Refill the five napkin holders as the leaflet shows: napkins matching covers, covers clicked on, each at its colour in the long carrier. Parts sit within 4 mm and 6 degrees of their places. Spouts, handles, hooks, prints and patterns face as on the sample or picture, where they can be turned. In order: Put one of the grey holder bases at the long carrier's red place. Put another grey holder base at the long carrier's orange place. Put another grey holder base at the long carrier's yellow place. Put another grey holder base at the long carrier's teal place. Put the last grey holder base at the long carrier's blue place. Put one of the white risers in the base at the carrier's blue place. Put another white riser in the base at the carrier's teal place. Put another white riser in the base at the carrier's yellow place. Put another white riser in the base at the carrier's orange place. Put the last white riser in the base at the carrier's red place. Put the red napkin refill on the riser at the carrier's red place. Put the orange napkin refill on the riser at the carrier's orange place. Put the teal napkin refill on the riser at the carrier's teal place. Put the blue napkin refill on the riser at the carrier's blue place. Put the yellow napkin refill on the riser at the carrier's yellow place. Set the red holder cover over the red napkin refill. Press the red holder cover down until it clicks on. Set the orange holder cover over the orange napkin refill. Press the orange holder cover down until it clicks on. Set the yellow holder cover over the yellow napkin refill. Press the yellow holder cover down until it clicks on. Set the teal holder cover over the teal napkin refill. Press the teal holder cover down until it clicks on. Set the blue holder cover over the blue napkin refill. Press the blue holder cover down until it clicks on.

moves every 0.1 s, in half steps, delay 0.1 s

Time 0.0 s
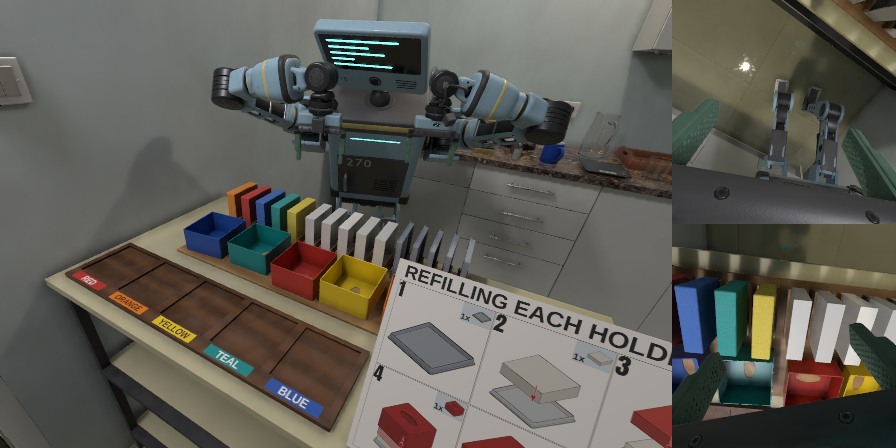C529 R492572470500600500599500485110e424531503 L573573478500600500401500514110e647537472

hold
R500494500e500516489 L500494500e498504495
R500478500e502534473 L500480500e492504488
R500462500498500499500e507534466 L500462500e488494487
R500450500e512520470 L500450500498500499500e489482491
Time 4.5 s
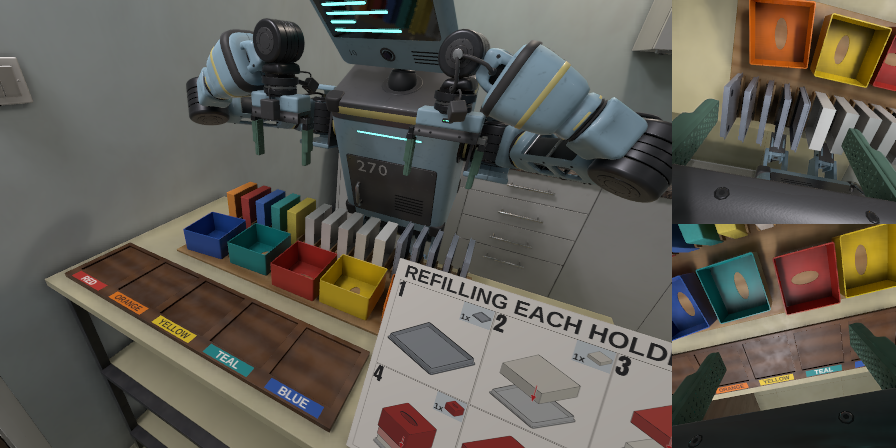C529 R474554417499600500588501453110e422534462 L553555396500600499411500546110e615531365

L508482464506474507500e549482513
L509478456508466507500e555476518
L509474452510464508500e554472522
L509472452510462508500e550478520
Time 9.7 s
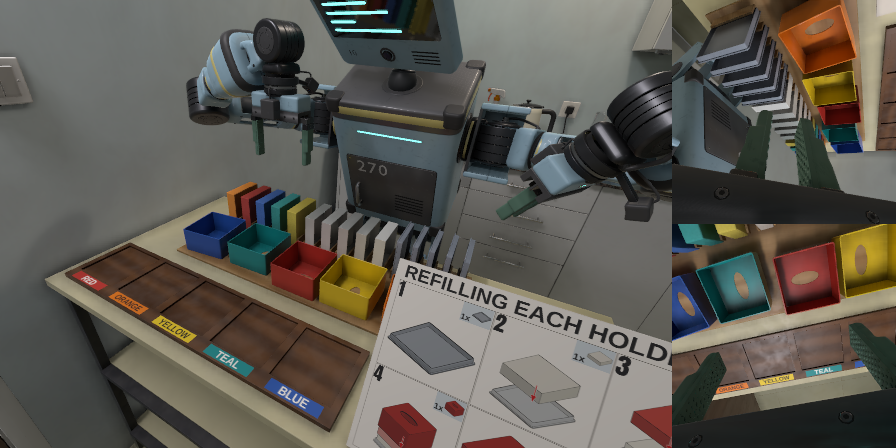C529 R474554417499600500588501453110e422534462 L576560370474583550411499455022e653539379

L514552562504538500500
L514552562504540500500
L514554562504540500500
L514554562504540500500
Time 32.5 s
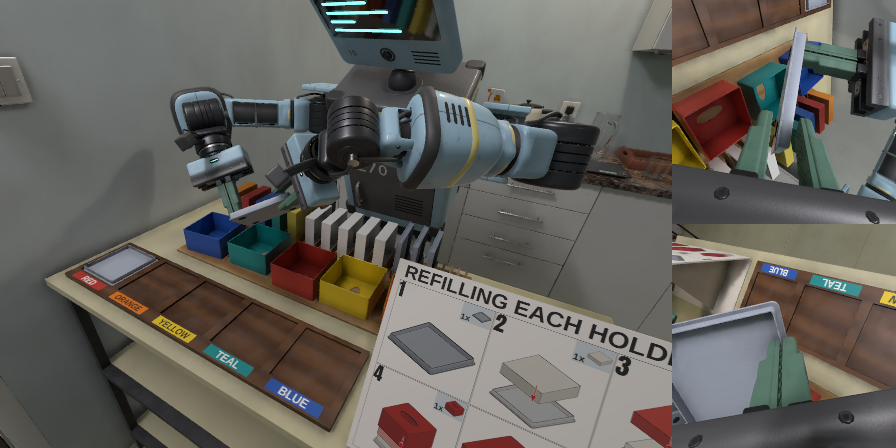C529 R456576386537574445408535485001e411545489 L479562381448569550463429560022e583530367

R493500501502502501500 L588500518502496475500
R478506506506504502500 L601518534505496467500
R450514512511508504500e499490513 L608526543504496463500e566476503
R419522519519514506500 L609528546505498461500e561472505
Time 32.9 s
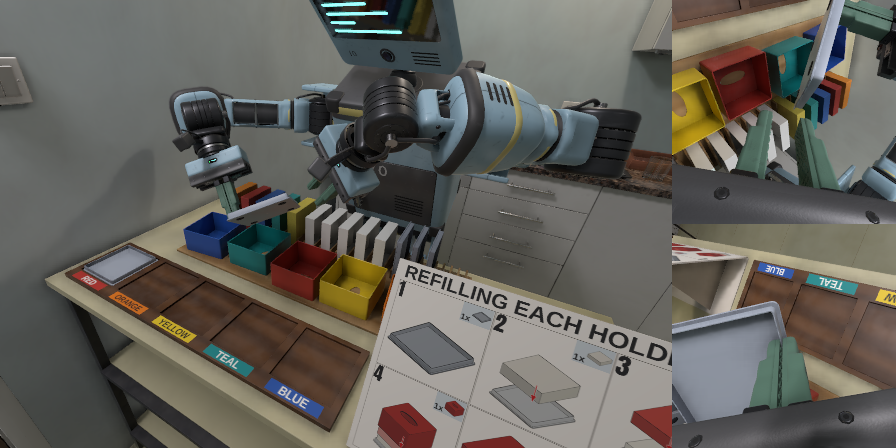C529 R454576387536576445407535487001e411545489 L497561384459576550450436558022e596525366

R398526524527520509500 L608528548504498463500e558478506
R388530526529520509500 L608534548504496463500e553486506
R388534526529520509500 L607540545502496462500e549490507
R389538529528520511500 L604544542504496463500e545498505
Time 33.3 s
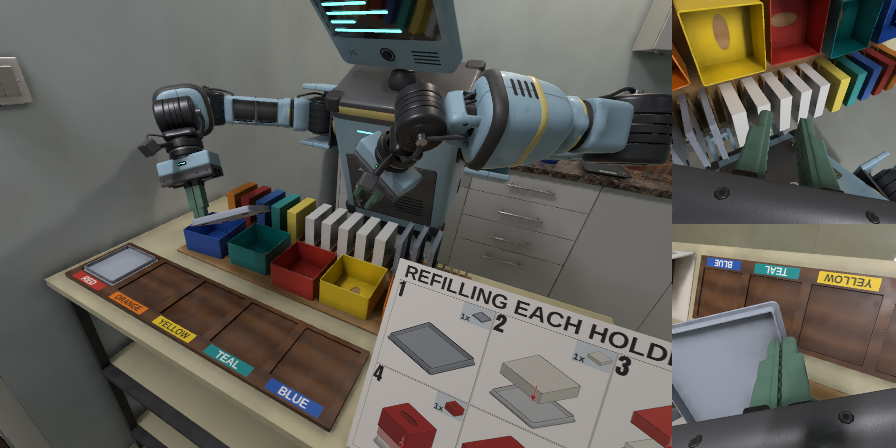C529 R434582392525586456405531505001e410543492 L520567394479583551433450554022e609521367

R392544528528520511500 L602548541504496463500e545500505
R396552527529520509500 L601552543503496465500
R400558524529520509500 L601552543503498465500
R400560524526518510500 L599552542503498465500
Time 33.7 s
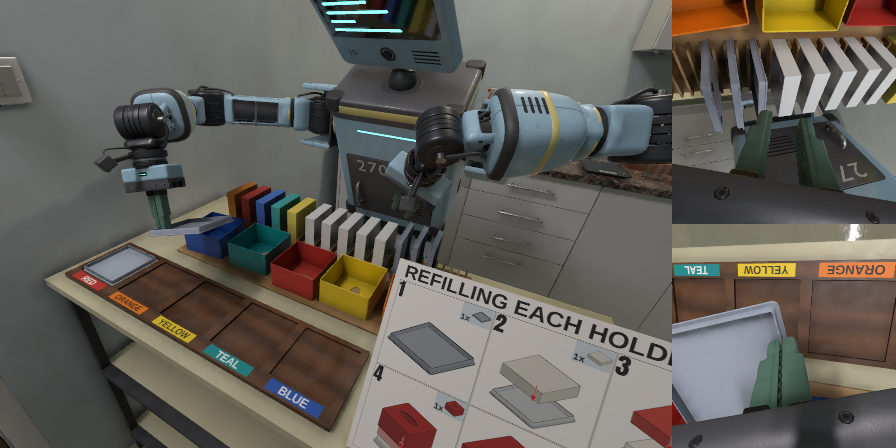C529 R410591398514595472405521524001e411543490 L543577403500585553420468551022e619521368

R404560524524518510500 L593550537503496465500e526510504
R415564524524516510500 L580544532503496467500e516508502
R437568518520514508500 L558536523503496471500e503506499
R461574510515512506500 L532528513503498475500e485504494
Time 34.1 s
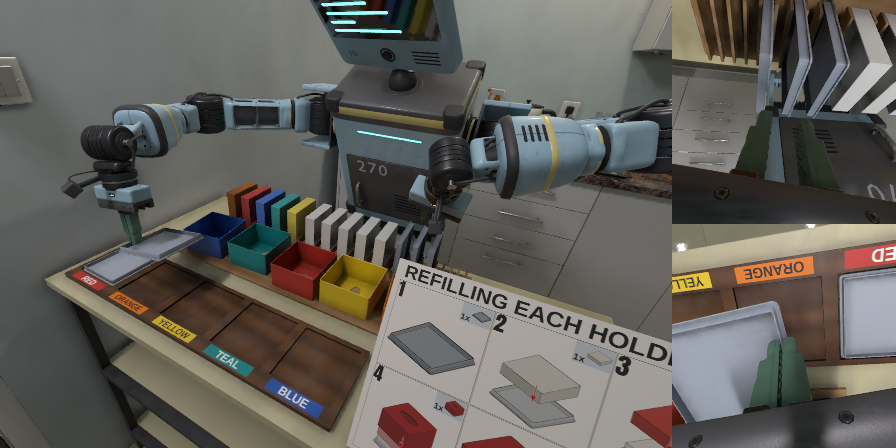C529 R390604403505599489408509539001e412546482 L562588411520581555413488548022e625523369

R483578504511508504500 L511518504503500482500e475504492
R495574502509506504500 L502508501500500489500e485504494
R499558502506504502500 Le494502498
R500536500503502503500 L500500500500500500500
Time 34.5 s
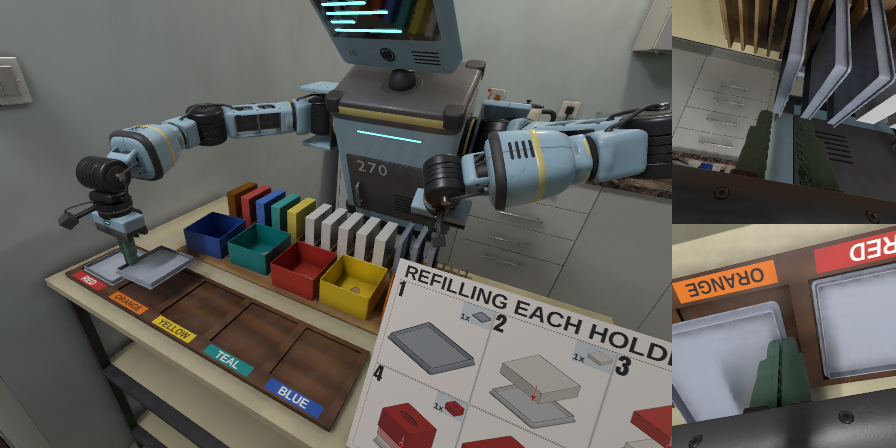C529 R385620405501600499411502546001e415552476 L567592413530577557412500547022e622524367

R500516500
hold
hold
hold
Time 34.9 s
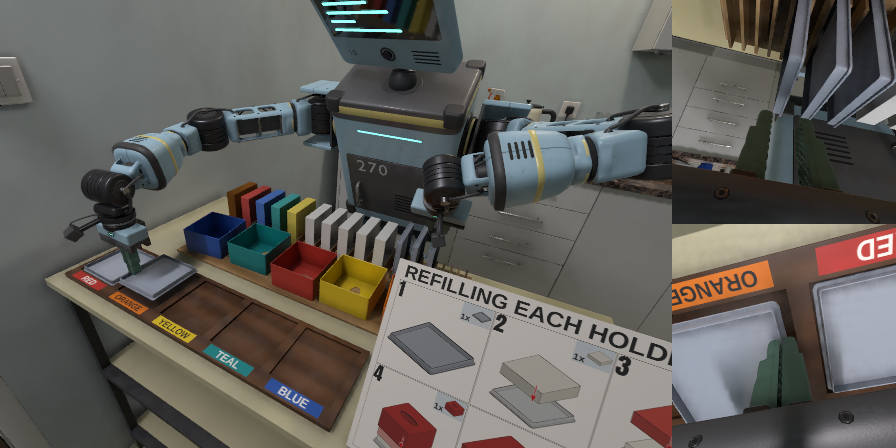C529 R385625405500600500412500547001e415554474 L567592413530577557412500547022e622525367

L503510499
L503524499
L503536499
L501544498499500497500
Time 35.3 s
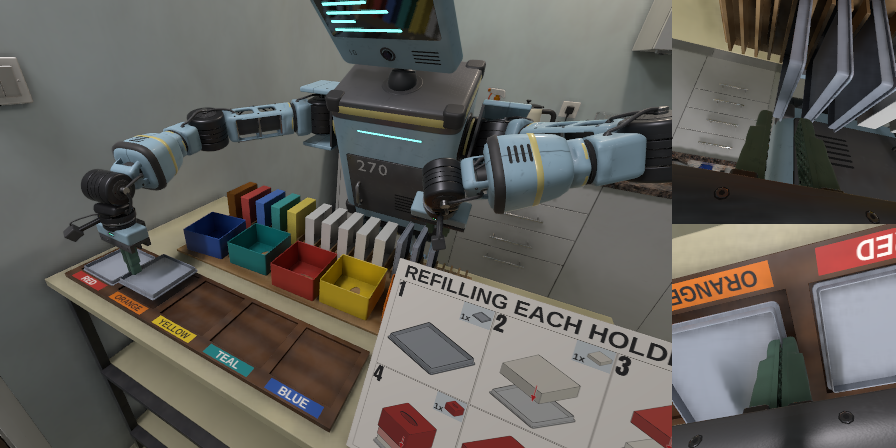C529 R385625405500600500412500547001e415554474 L567594413530577557412500547022e622526367

L501546498
R500502500 L501544498
R497508501 L501536498e493510495
R493516501502500501500 L500526500
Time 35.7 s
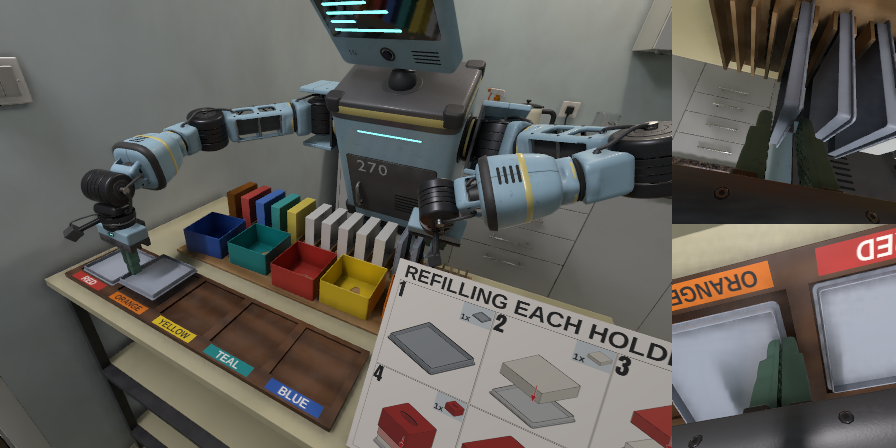C529 R385625405500600500412500547001e415554474 L567603413531577556412501547022e619531365

R493522501 L498512499
R496522500501500503500 L500504500500500500487
R497518501
R500512500
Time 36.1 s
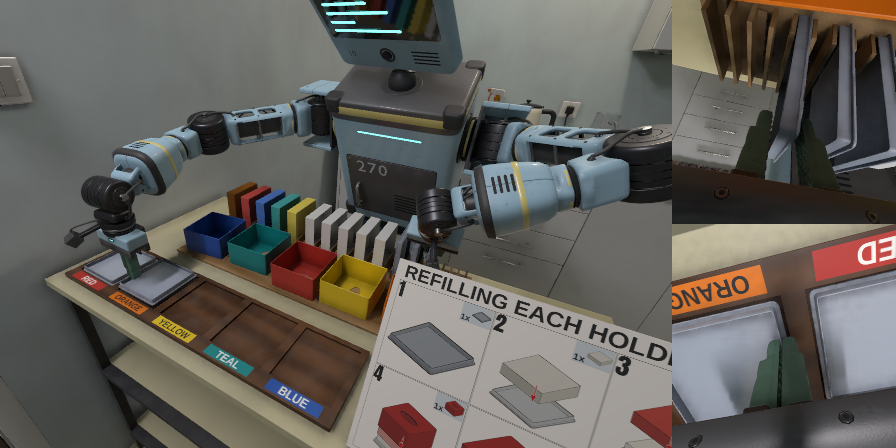C529 R383629405499600501412499547001e416556473 L567607413531577556412501547021e618532365

R500506500
R500502500500500500512
L500500500500500500495
L500500500500500500504
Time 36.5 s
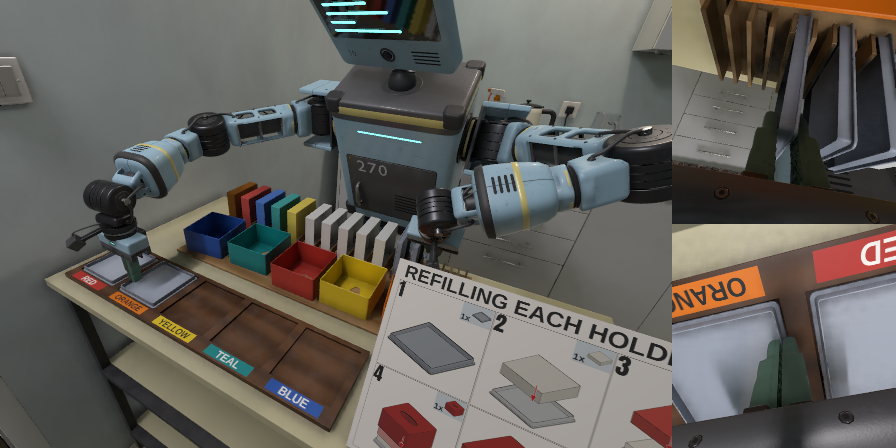C529 R383631406498600501412498547002e416557473 L567607413531577556412501547013e618532365

hold
L500498500
L500484500
L502466501
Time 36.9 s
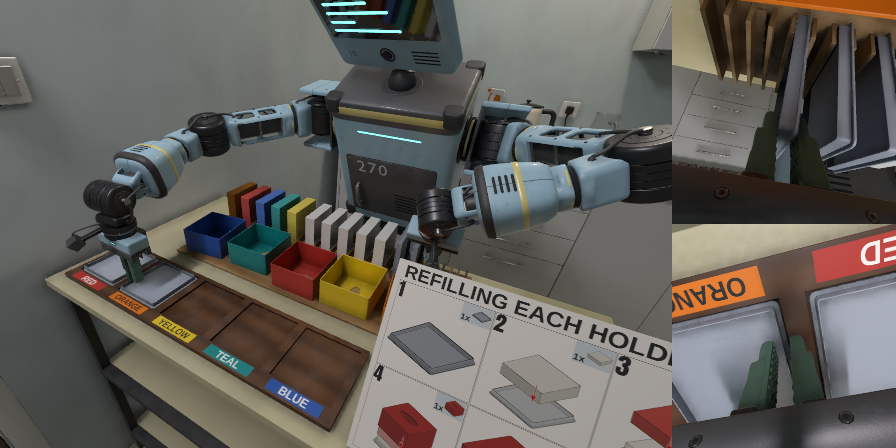C529 R383631406498600501412498547013e416557473 L567607413530577557412500547013e618532365

L503442499
R502498501 L503418499
R502488501 L502400501e523448518
R500474500 L499392502e520446521
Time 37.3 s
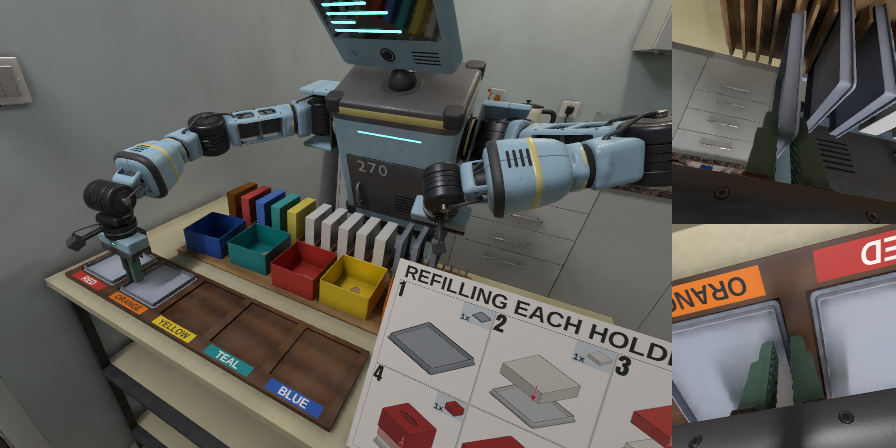C529 R384630406498600501412498547013e416557473 L567592413530577556412501547012e622527367

R498454499 L493400497501494496500e511452520
R500434500 L484418491501488492500
R498414499 L470446484501480487500
R502408501 L459470479500472483500
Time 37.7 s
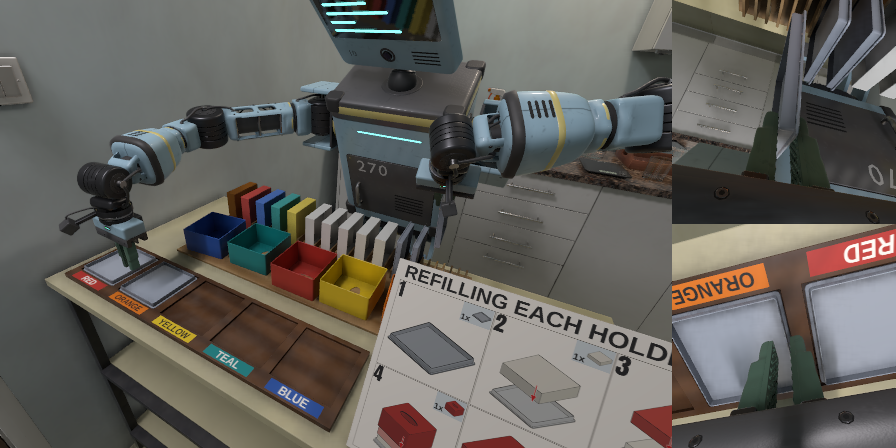C529 R384619405498600501412498547013e415553474 L565573411530576558409504541012e624516371

R516408498496500499500 L452482474501468481500e467504491
R536412495492500499500 L451484472501466481500e468510489
R566426492486500498500 L451486472499466480500
R588438490481500499500 L450486474499466480500
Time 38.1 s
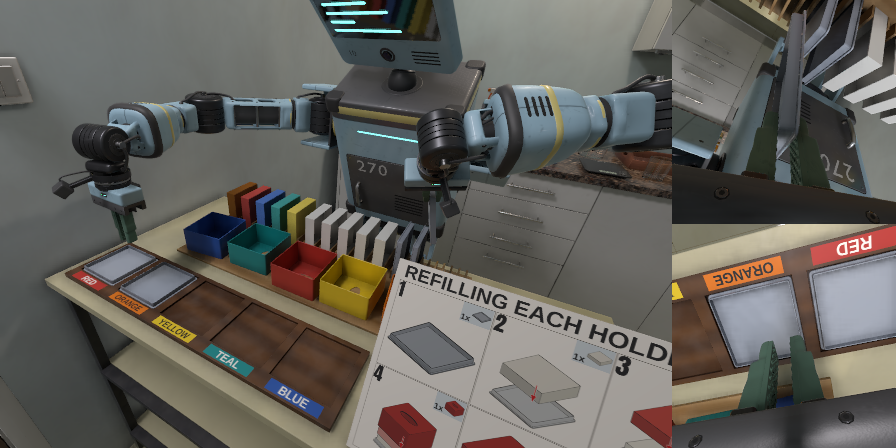C529 R389599405499600496412501547013e413544479 L555569406525572565403518518012e618516370

R598446492479500498500e489478548 L450488474499466480500e471510493
R601446489480500496503 L450488474499466480500e471516491
R604448488480500496500 L453488472500466478500e467504495
R604446488477500497500 L451486472502466479500e467506495
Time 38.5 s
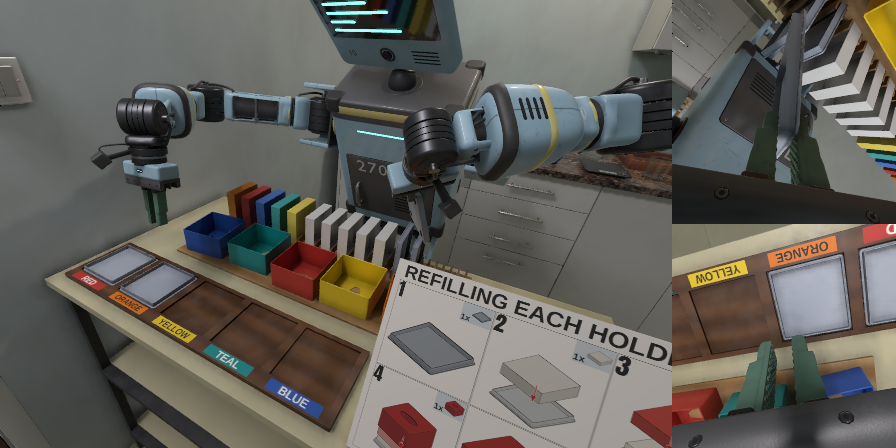C529 R410588402500598481412509546016e411539489 L544566400519569570406532493012e611517368

R603448490477500497500 L449488471501466481500e471516493
R604452488478500495500 L451492472499466480500e472530489
R607458487478500495500 L451496472499466480500e474532490
R610464488477500497500 L451502472499466480500e467528491
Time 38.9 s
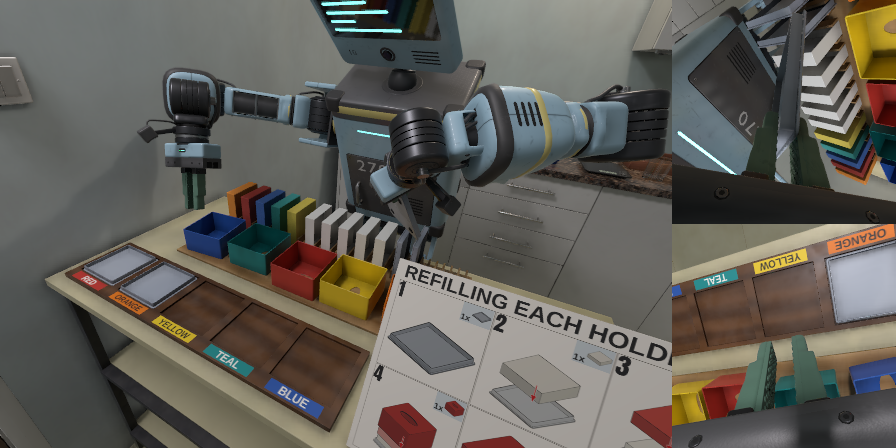C529 R432577400501594465412517544016e411536492 L534564394511567574416546470012e604520367

R612466489477500499500 L451504472499468480500e466528493
R611468487475500498500 L450504474499468480500e468530494
R611470487477498497500 L451506472502466479500e470528494
R608468488477498497500 L450504469502466479500e468512500
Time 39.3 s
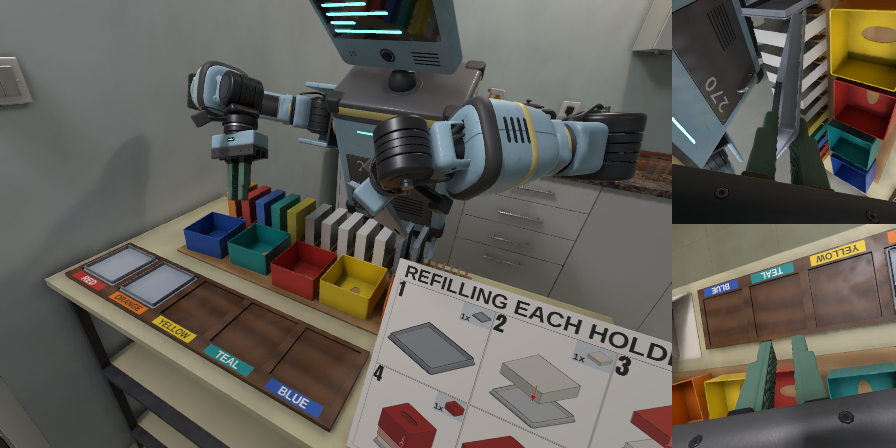C529 R456570397501586449412526541016e412534489 L523565387502566575434558452012e597527365

R603476485477500497500 L449508471500466478500
R589482482477500497500 L449506471499466480500
R561500473479500498500 L451506472499466480500
R533518466481500499500 L452506470499466480500
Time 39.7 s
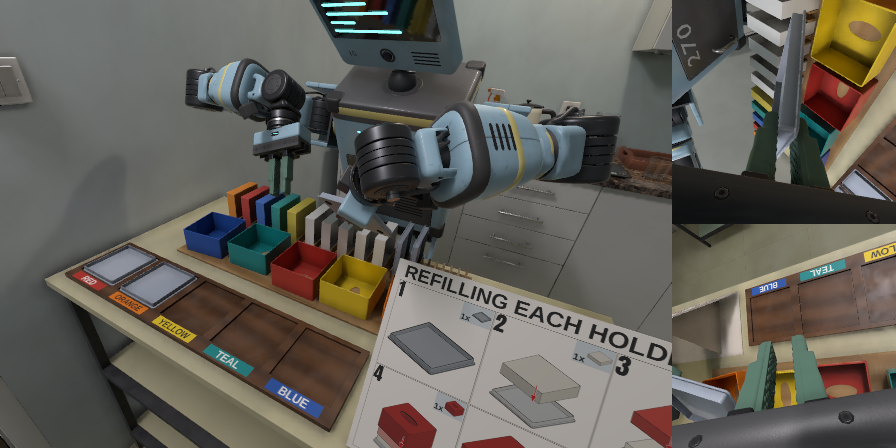C529 R477565393502576435412533535016e415530478 L512566381493566575458566438012e589528366

R513522473487500499500 L450506469499466480500
R504514484494500500500 L449504471499466480500
L453502472499468480500
L457500474499470482500
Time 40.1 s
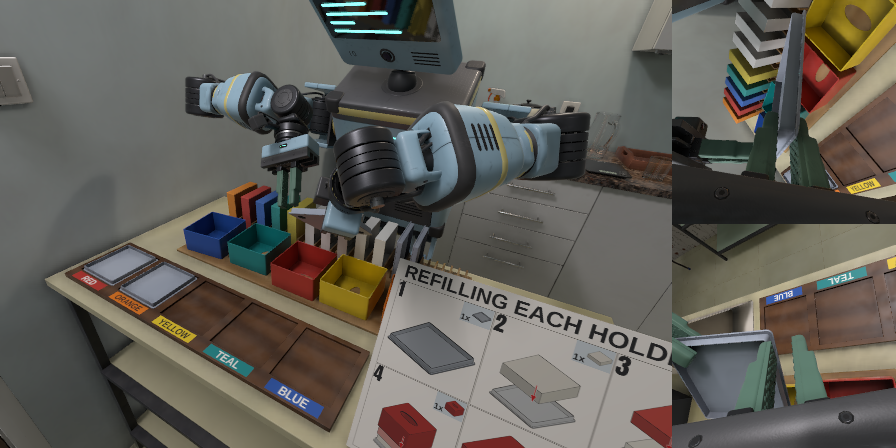C529 R480569388503571430412536533016e417534473 L501567374485568572485570430012e581528368

L467500480499478487500
L479500487501486492500
Re499500502 L492500493e491510501
L499500497501498498500
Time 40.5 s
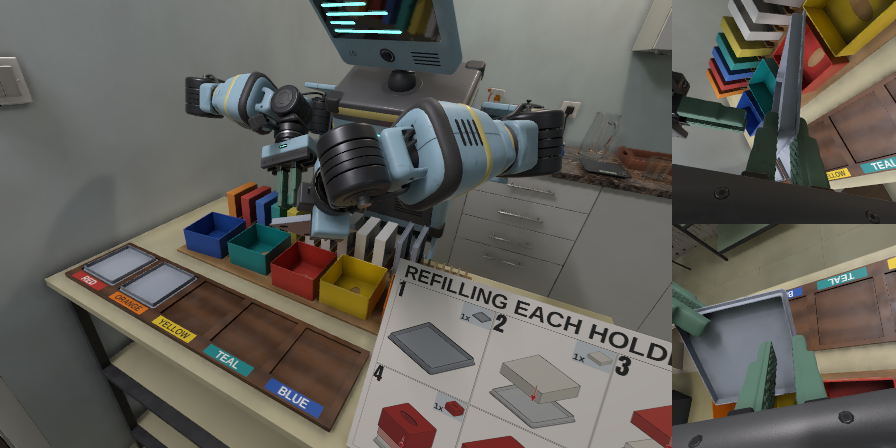C529 R480569388503571430412536533016e417534473 L495567370481570569502571429012e573528370

hold
hold
R498508495501498498500
R494516487503498499500e501500498
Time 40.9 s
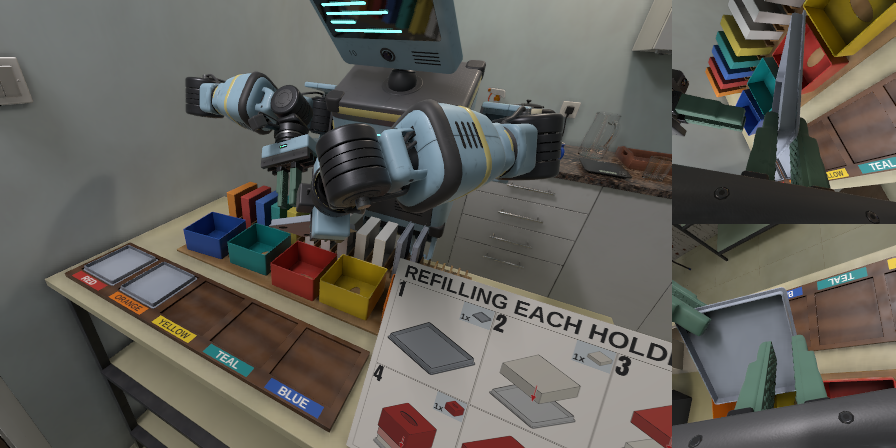C529 R480569388503571430412536532016e417534473 L495567370481570569503571429012e573529370

R492526482505498498500
R494530478505496498500
R496530477
R499522480503500499500
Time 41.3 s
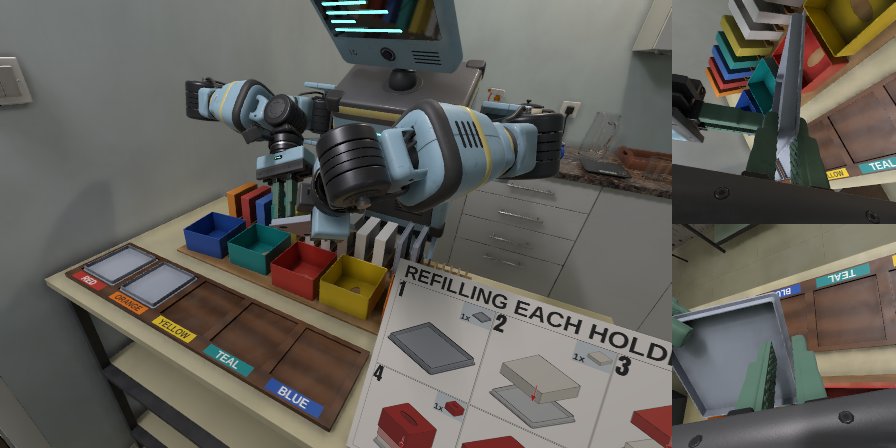C529 R478574384505573432412536532016e417536472 L495567370481570569503571429012e573529370

R501514487
R500508494500500500500
hold
hold
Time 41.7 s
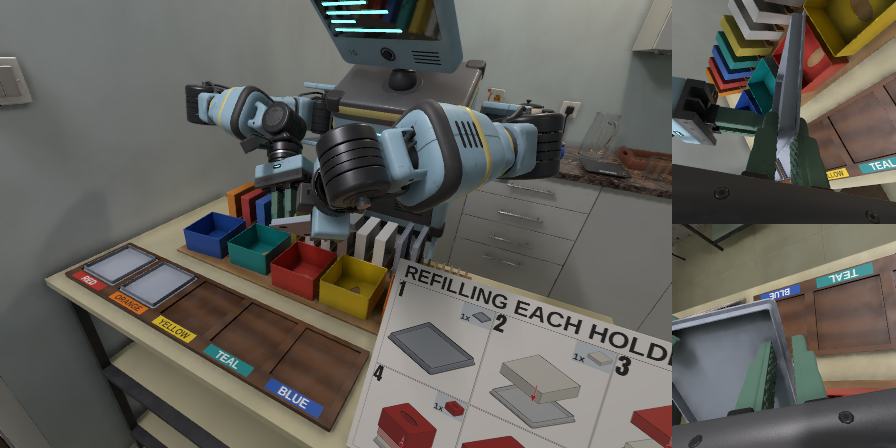C529 R478577382506574433412536532016e418538470 L495567370481570569503571429012e573529370

R501500498500500500484
hold
R500500500
hold
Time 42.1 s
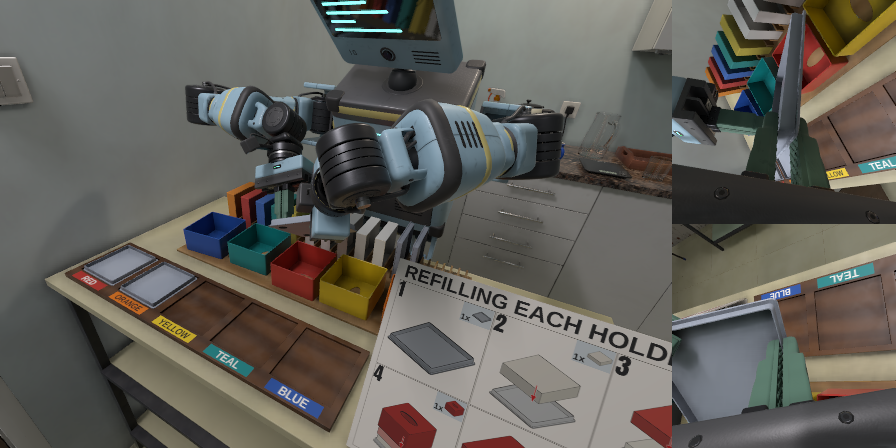C529 R478577382506574433412536532001e418538470 L495567370481570569503571429012e573529370

L500498500
hold
hold
L500500500499500502510
hold
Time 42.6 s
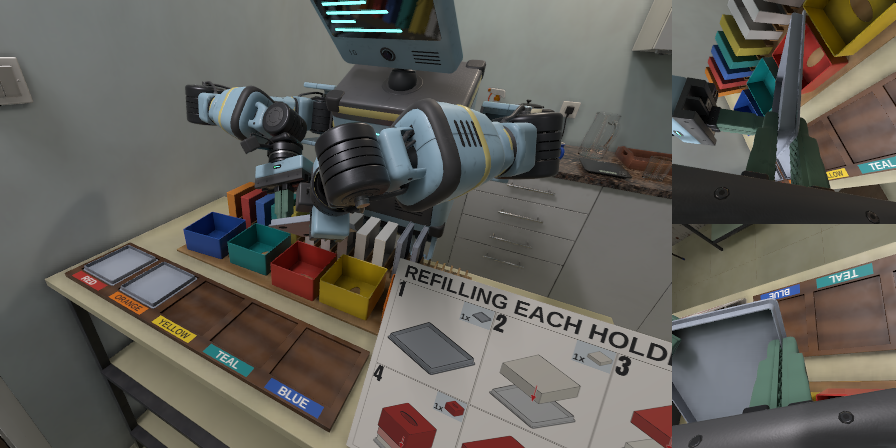C529 R478577382505574433412535532001e418538470 L495567370481570569503570429012e573529370

hold
hold
L502496494
L505488487
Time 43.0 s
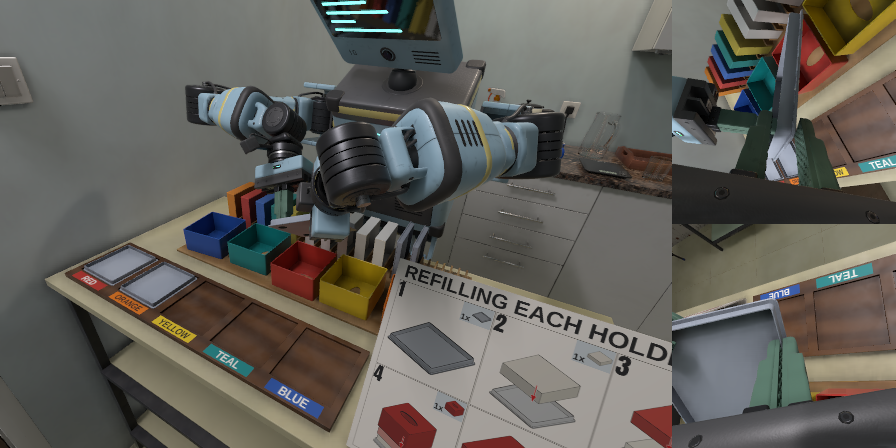C529 R478577382505574433412536532001e418538470 L495567370480570569502570429022e573529370

L507476477
L512462466502502501500
L519462469500508504500
L528474490501516509500
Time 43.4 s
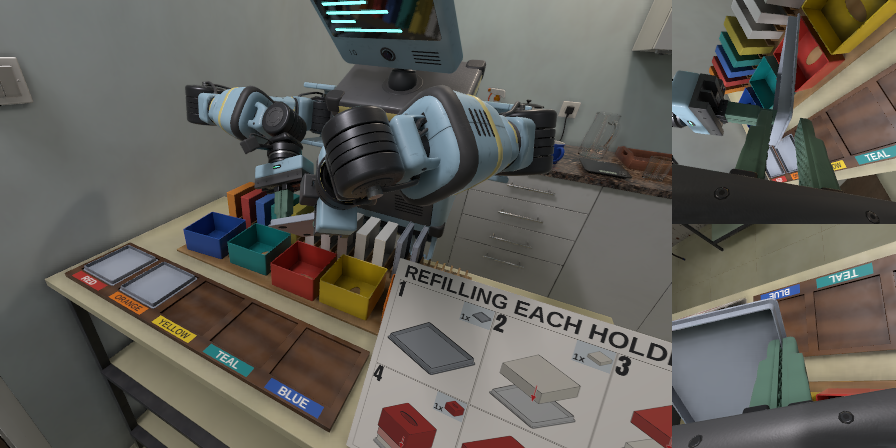C529 R478577382505574433412536532001e418538470 L497561365481569569501571429022e571528371

R493502501502500501500 L536490512499522513500
R478506502506500500500 L543504532500528517500
R452514502514500502500 L546512542500532522500
R422524505525500502500 L547514545500534522500
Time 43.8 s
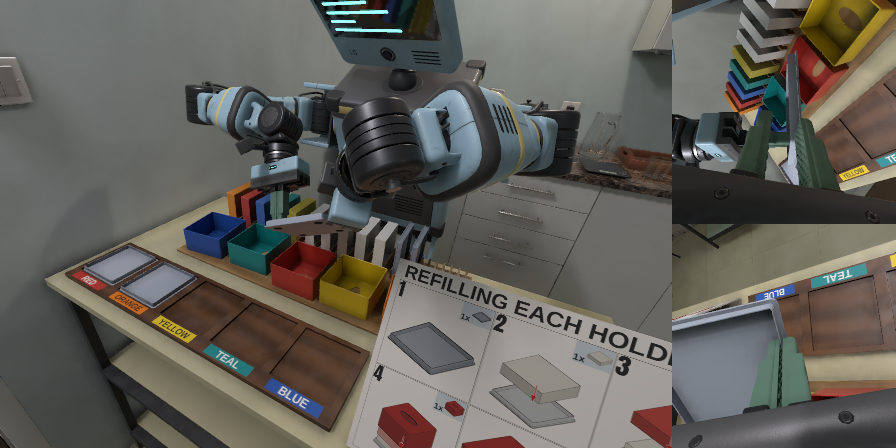C529 R475578382505576435412534533001e417538471 L505559368486568572481570431022e577528369

R400532507532500502500e489496528 L547512545501534520500e551502486
R391534508533500503500e491498522 L545512544501534520500
R390540510533502503500e496502511 L545514544500534522500
R395546509533502503500 L547514543500534522500
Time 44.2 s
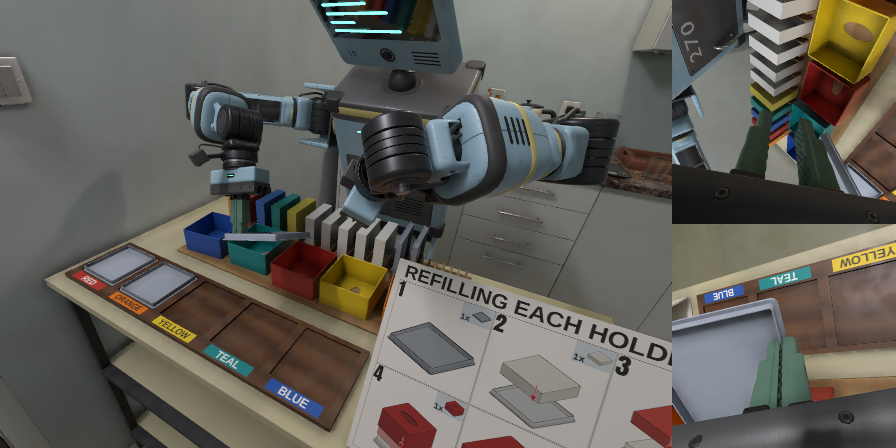C529 R454585384504589454412525540001e415538476 L515562378494566575453564439022e589529366

R399554509533500503500 L547514543501534520500
R402558508531500504500 L546514542501534520500
R404562509529500503500 L545518544501534520500
R408564508529500503500 L545522544501534520500
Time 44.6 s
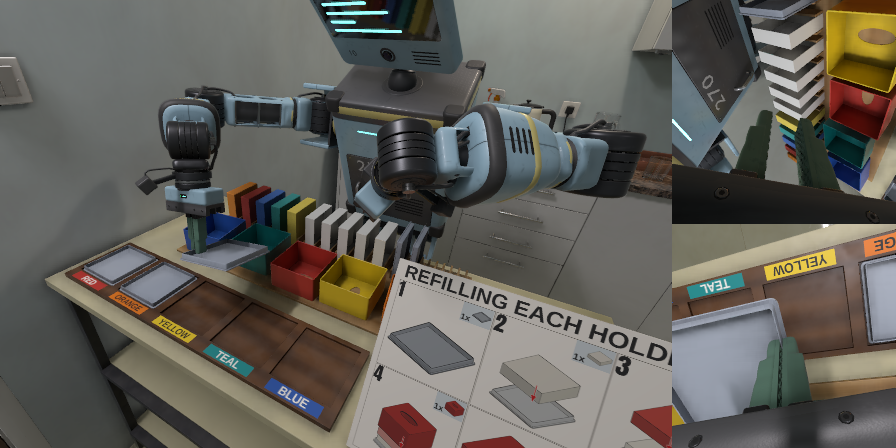C529 R432597386502597477412513545001e415540475 L525566388503566575430555454022e597532364

R424566506526502504500 L546526542501534520500
R450572506520502504500 L548530541501534520500e531516497
R474578505514500502500 L548532541500532522500
R490578503510500502500 L545534544500532522500
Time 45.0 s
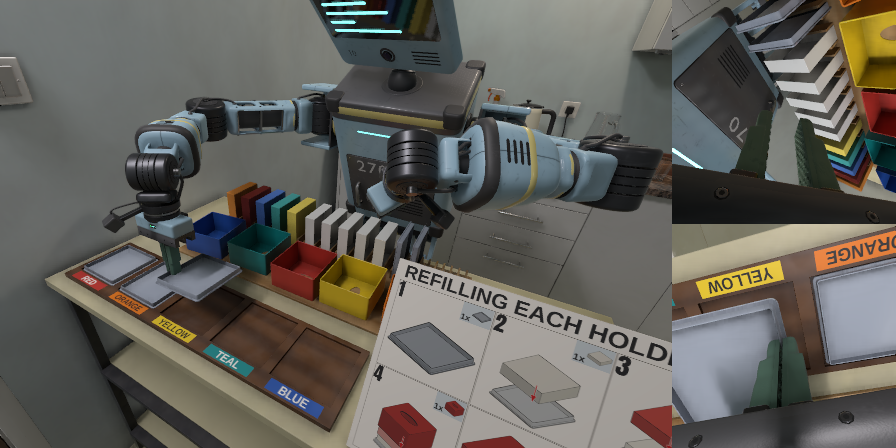C529 R418612387501600494412503547001e418546468 L535571397512567573414543475022e604536363

R497566501508500501500 L546534542501534520500
R500548500 L546534542501534520500
R500526500502500501500 L544534541501534520500
R499510502 L544534541499534519500
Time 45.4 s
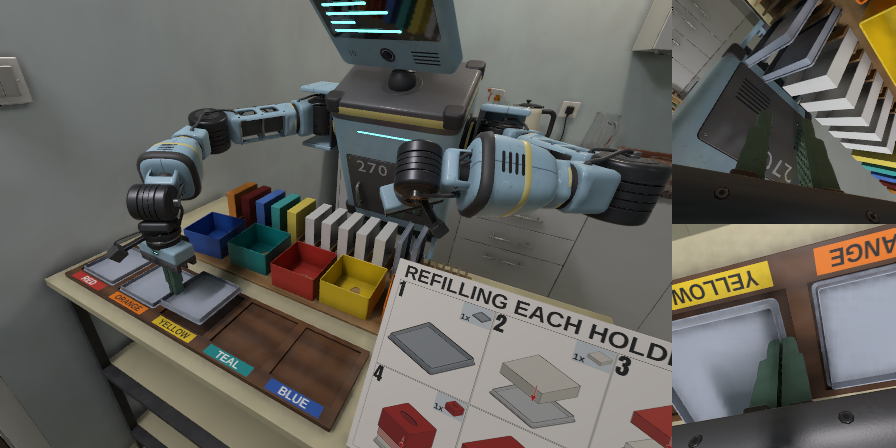C529 R417624388500600499412501547001e421553463 L545579406519569570404529498022e610541363

L546534540499534519500e521514502
L544534539500534522500
L538532535500532522500
L530530527501532520500
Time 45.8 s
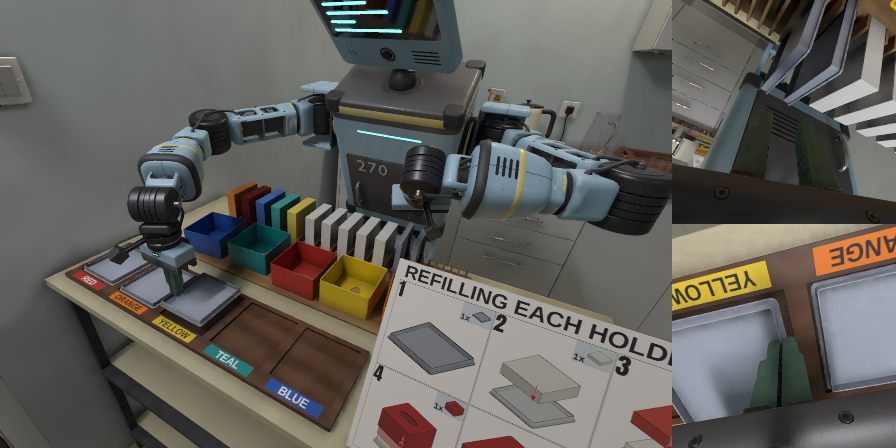C529 R417625388500600500412500547001e421553463 L555586415526573564404514523022e615545363

L519526516501530518500
L509520506500528515500
L502514501499522513500
L500508500500512506500
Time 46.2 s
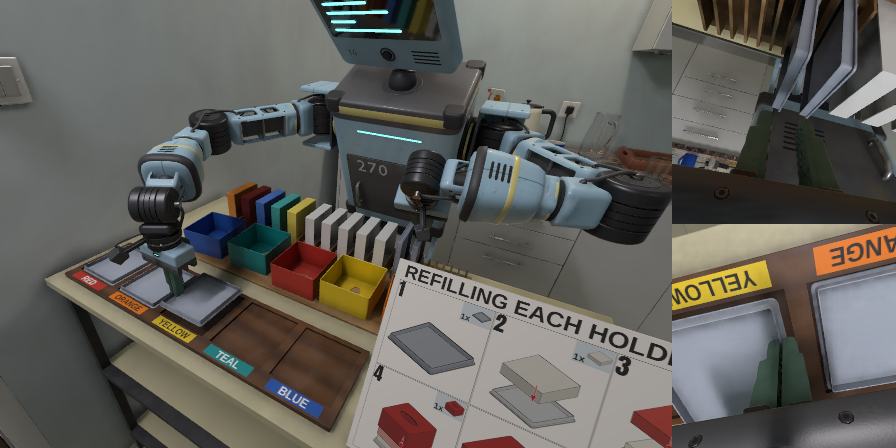C529 R417625388500600500412500547001e421553463 L558591418529576558410502543022e616549363

L500502500501504503500
L501500498
hold
hold
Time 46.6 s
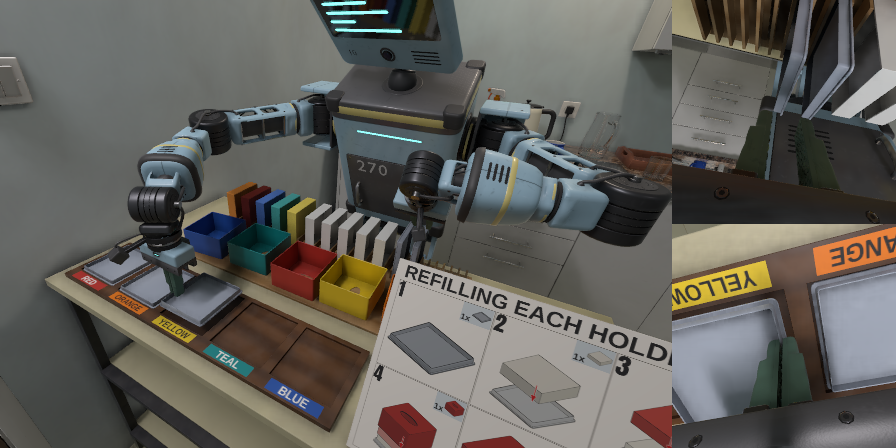C529 R417625388500600500412500547001e421553463 L558592418530576557411500546022e615550363

hold
L499510502498500499500
L501522503
L502536501
L503544499498502499500
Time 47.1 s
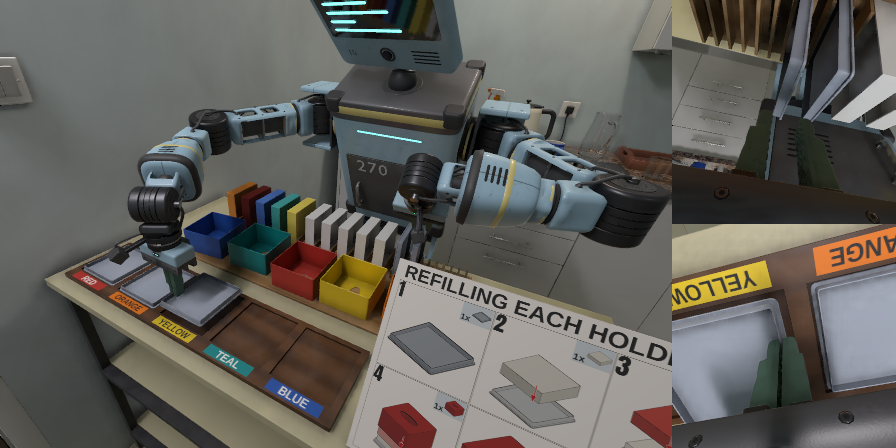C529 R417625388500600500412500547001e421553463 L558594418530577557411500546022e615551363

L503548499
L500544500e497516501
L500536500500498500500
L500526500
